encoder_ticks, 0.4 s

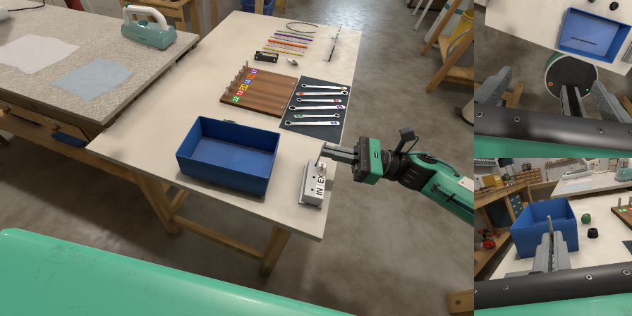R joints 48 56 -68 104 -16 41 -104, 541 -119 911, 7 100 0, 100 -7 0, 3. L joints 137 49 -104 95 123 -109 48, 510 290 1256, 0 0 -100, 0 -100 0, 110. Torso joints 574. Camera 128 17 1358, 60 14 -79, 22 -97 0
2590,2685,1271,3226,1871,2520,870,3,3608,2602,867,3132,3448,808,2599,110,574

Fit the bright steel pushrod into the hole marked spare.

2579,2678,1272,3214,1869,2526,859,0,3607,2601,866,3131,3447,808,2598,110,574
